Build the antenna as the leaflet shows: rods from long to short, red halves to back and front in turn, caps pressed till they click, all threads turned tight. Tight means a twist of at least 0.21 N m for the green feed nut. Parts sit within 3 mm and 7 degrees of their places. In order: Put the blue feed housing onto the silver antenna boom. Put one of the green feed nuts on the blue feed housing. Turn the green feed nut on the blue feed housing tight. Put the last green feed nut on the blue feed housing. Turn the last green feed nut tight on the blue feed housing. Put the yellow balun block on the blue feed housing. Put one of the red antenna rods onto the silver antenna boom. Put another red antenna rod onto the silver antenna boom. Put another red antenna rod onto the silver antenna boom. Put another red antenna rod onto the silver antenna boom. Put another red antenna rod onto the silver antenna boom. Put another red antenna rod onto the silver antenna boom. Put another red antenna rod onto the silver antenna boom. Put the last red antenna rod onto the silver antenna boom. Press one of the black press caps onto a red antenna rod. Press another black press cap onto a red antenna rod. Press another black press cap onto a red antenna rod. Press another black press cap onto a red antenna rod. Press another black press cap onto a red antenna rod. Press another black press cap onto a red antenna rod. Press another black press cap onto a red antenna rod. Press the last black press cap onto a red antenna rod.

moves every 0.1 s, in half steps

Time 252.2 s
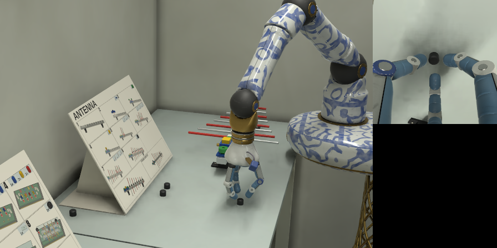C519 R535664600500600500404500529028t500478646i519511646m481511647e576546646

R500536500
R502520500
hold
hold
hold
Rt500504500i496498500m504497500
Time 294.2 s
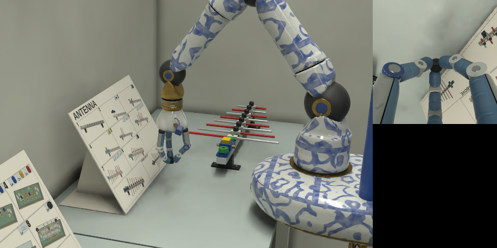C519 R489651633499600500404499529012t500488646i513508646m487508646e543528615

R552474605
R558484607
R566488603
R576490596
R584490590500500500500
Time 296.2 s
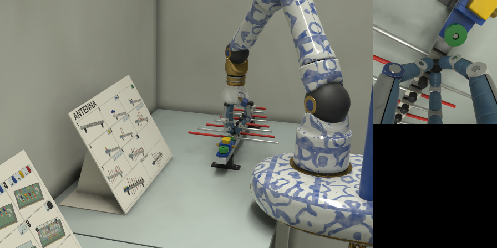C519 R540648686500600501404500529011t500489646i513507646m488508646e566527635

R500512500
hold
hold
R500506500
R500510500
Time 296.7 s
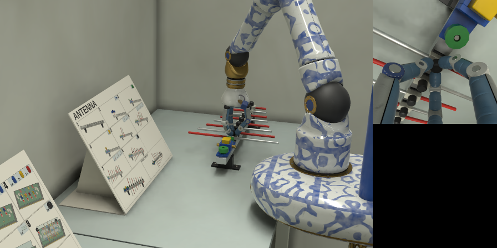C519 R540650686500600501404500529011t500489646i513507645m488508645e566528636

R500512500
R500516500t500520488i472486480
hold
R500512500t500521487i473484481m526484481
R500504500
R500498500
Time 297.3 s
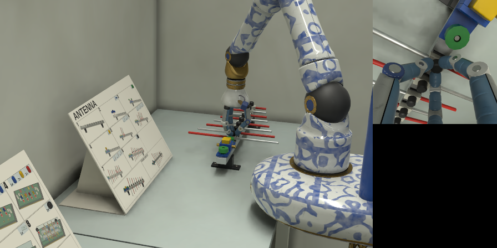C519 R540650686500600501404500529011t500489645i513507645m488508645e566528636

R500494500
R500492500
R500492500
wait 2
Rt500511494i485492491m514491492
Rt500501500i499500500m501500500
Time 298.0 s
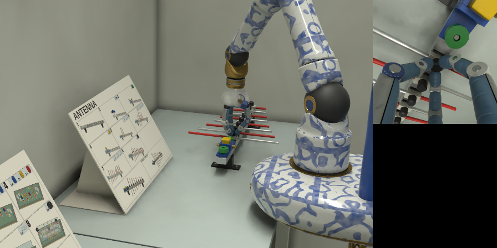C519 R540649686500600501404500529012t500488646i514507646m487508646e566528636

Rt500499500i501500500m499500500
Rt500499499i501501499m499501499
Rt500499499i501501499m499501499
Rt500498499i502501499m498501499
Rt500490500i507504500m492504500
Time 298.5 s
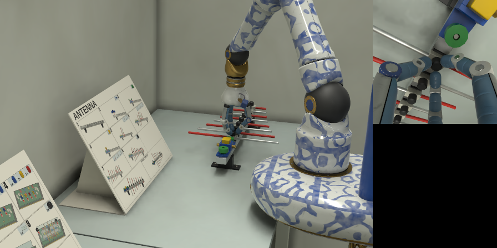C519 R540649687500600501404500529017t500486646i516509646m485510645e566528636

Rt500489501m492504501
Rt500491501i505503501m494503501
hold
R500486498t500498500
R500458498
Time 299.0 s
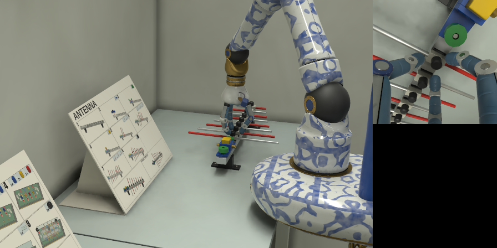C519 R540648686500600501404500529035t500475646i522512647m478513646e566527635

R504434490
R512420478
R515414468
R519418462498500500500
R519430464
